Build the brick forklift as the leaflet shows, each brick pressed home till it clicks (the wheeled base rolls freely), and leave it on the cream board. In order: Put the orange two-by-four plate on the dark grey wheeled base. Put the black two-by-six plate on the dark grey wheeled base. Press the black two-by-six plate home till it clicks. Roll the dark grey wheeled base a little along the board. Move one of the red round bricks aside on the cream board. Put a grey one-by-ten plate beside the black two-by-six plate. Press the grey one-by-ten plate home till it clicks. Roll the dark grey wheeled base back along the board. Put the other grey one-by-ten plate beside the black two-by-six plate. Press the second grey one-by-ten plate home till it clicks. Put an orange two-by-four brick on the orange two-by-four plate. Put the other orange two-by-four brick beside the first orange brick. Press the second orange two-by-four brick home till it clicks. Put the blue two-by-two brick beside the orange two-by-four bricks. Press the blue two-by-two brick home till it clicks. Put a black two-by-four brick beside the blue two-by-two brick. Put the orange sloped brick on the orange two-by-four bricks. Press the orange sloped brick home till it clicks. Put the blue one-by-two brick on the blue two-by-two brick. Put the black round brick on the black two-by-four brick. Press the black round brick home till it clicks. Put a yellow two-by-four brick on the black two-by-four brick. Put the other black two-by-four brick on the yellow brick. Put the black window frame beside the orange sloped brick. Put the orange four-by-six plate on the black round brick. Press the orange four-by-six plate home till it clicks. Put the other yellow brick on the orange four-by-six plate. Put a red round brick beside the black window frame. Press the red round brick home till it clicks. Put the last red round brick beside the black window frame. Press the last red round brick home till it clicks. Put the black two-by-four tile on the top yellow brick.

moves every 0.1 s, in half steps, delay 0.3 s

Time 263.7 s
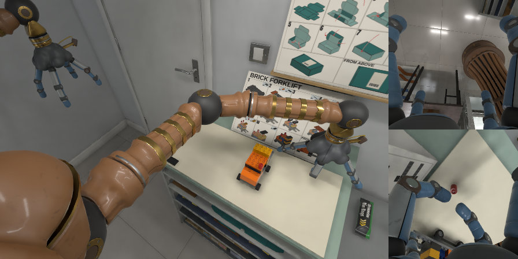C546 R604675354500600500438500422020t500481663i642500661m500520662r356500660e500598364 L364606421500600500596500528196t500610679i610500679m500390679r390500679e298555341

Rr498500498
hold
R499500496
R501508496
R501518498
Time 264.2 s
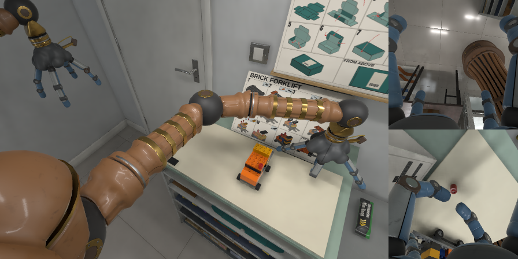C546 R604675354500600500438500422021t500480663i646500657m500520663r356500659e500598364 L364606421500600500596500528196t500610679i610500679m500390679r390500679e298555341

R499524498
R499526498
R499522498
R499516498
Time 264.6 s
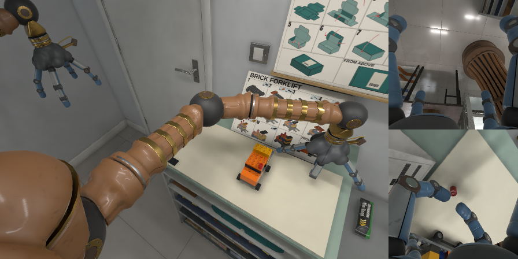C546 R604678354500600500438500422021t500480663i646500657m500520663r356500659e501600363 L364606421500600500596500528196t500610679i610500679m500390679r390500679e298555341

R499510498
R499504498
R499500498
Rt500503500m500497500r498500498
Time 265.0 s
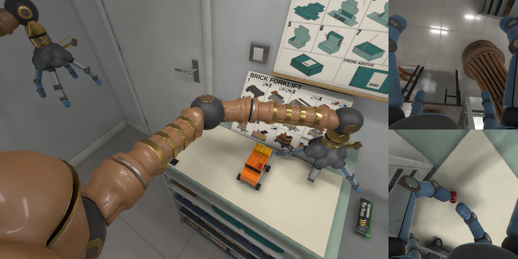C546 R604683354500600500438500422021t500480663i646500657m500520663r356500660e501602362 L364606421500600500596500528196t500610679i610500679m500390679r390500679e298555341

Rt500505500m500495500
Rt500505500m500495500
Rt500505500m500494500
Rt500501499i499500501m500498498
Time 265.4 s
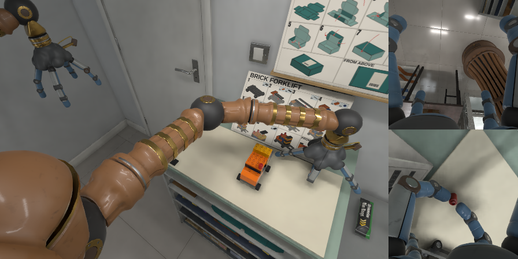C546 R604684354500600500438500422018t500482663i646500657m500519663r356500660e501603362 L364606421500600500596500528196t500610679i610500679m500390679r390500679e298555341

Rt500502497i495500505m500496496r500500499
Ri493500506r503500503
Rt500504498i492500506m500495497r504500504
Ri493500506r503500503
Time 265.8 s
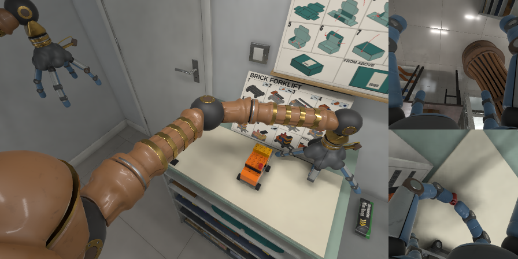C546 R604683354500600500438500422012t500484664i646500658m500516664r357500660e501603362 L364606421500600500596500528196t500610679i610500679m500390679r390500679e298555341

Ri492500506r504500503
hold
R499496498i498500501r503500502
R499486498
